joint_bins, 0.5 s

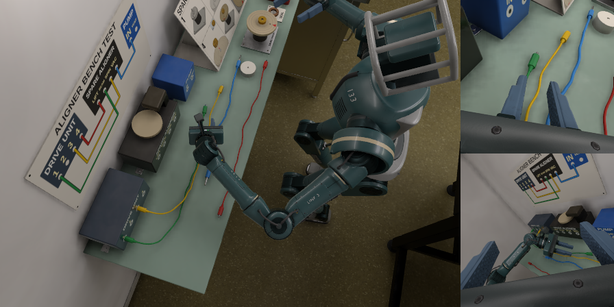R joints 79 31 -18 132 -108 83 59, 372 -64 398, 62 77 -13, 68 -62 -39, 110. L joints 60 54 -53 91 -71 62 -47, 548 189 56, 27 -75 -60, -94 -34 0, 29. Torso joints 317. Base. Camera 312 725 1229, 10 -36 -93, -95 -30 2

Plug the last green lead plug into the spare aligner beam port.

127 128 128 128 128 128 128 255 128 121 124 124 124 125 128 66 128 128 128 128
